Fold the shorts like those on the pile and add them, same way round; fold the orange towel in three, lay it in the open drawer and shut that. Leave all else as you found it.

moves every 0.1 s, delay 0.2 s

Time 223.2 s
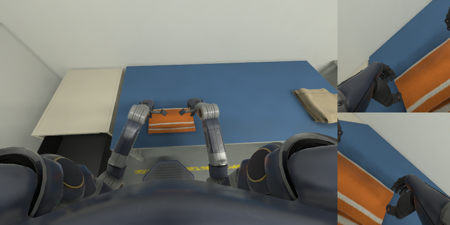C560 R535650341499600504491496599041t515519624i521575625m504575625r487576622l472578609e553629242 L474650337500600504501504400041t515482624i521425625m504425625r487424621l473423610e440629244 E497560

R499508517494502500500 L500507517494498500500
R499507515495501500500 L499507515495498499500
R499505510496501500500 L499505510496499499500
hold
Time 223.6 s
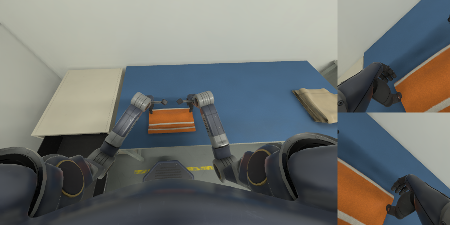C560 R534654349501600492494508599041t515519624i521575625m504575625r487576622l472578609e562628258 L473654346500600492504492400041t515482624i521425625m504425625r487424622l473423610e431624262 E497560

hold
hold
hold
R500503499 L500503499
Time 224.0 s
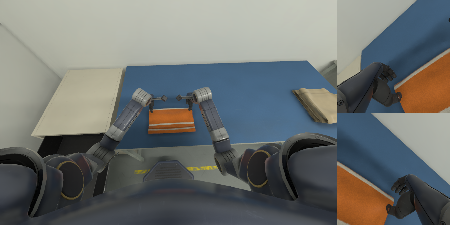C560 R534656352501599488495512599041t515519624i521575625m504575625r487576622l472578609e563627263 L473655348501599487505487401041t515482624i521425625m504425625r487424622l473423610e430622266 E497560

R500507500 L500507499
R500509499501500500500 L500509499501500500500
R500510498 L499510498
R500512498501500500500 L499512498501500500500e499502495
